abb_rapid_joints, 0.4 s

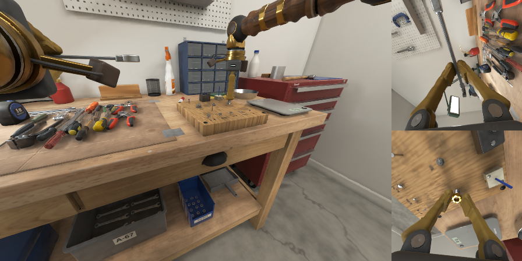R joints 103 38 66 56 107 82 -34, 599 -371 68, -1 0 -100, 75 -66 -1, 18. L joints 136 -12 33 134 33 97 -104, 482 81 183, 100 5 0, 0 0 -100, 4. Torso joints 381. Camera 173 -37 172, 82 -36 -44, -40 -92 1
T_ROB_R: MoveAbsJ [103.0,38.4,66.2,55.9,107.3,82.3,-34.1], vmax, fine, tool0;
T_ROB_R: g_MoveTo 18.0;
T_ROB_L: MoveAbsJ [136.2,-12.1,32.6,133.6,33.5,96.6,-103.5], vmax, fine, tool0;
T_ROB_L: g_MoveTo 3.8;
Set_torso [380.7];

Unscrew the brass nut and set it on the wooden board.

T_ROB_R: MoveAbsJ [103.3,38.4,66.3,55.9,107.3,82.9,-35.9], vmax, fine, tool0;
T_ROB_R: g_MoveTo 10.3;
T_ROB_L: MoveAbsJ [136.3,-12.0,32.7,133.6,33.5,96.6,-103.5], vmax, fine, tool0;
T_ROB_L: g_MoveTo 0.0;
